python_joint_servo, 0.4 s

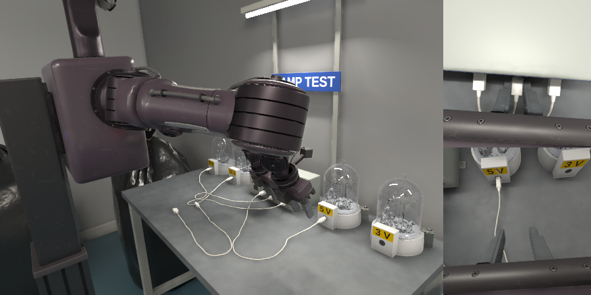R joints 78 77 -98 121 -51 -30 124, 466 -301 934, 48 0 -88, 0 -100 0, 37. L joints 62 1 -76 51 -61 -44 121, 604 -34 846, 37 0 -93, -1 -100 -1, 17. Torso joints 781. Base. Camera -113 -792 1329, 53 81 -26, 82 -57 -7
right.servo_j([1.359, 1.353, -1.703, 2.119, -0.886, -0.528, 2.157])
right.gripper.move(0.037)
left.servo_j([1.083, 0.014, -1.319, 0.896, -1.061, -0.761, 2.117])
left.gripper.move(0.017)
torso.move(0.781)
base.move(0.000, 0.000, 0.000)

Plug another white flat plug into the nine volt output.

right.servo_j([1.359, 1.346, -1.703, 2.109, -0.887, -0.524, 2.156])
left.servo_j([1.084, 0.060, -1.405, 0.972, -0.900, -0.792, 2.105])
left.gripper.move(0.000)
